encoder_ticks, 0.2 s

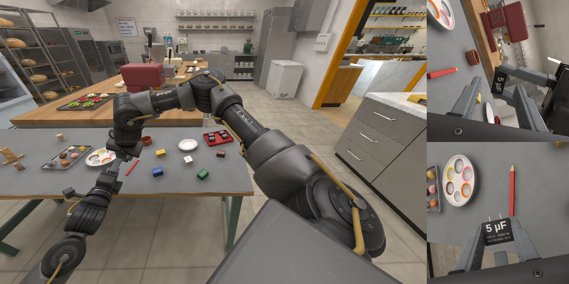R joints 107 21 -109 89 -58 -15 22, 699 -134 985, 58 11 -80, -54 -69 -49, 37. L joints 46 10 -63 92 10 -28 -80, 669 -93 978, 78 -63 0, -32 -39 87, 46. Torso joints 680. Camera 111 -62 1392, 56 -58 -59, -72 -69 0
3266,2283,808,3063,1390,1879,2300,37,2572,2160,1337,3092,2159,1729,1137,46,680

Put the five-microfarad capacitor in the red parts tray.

3275,2353,787,3062,1402,1914,2208,27,2572,2160,1337,3095,2159,1727,1136,46,680
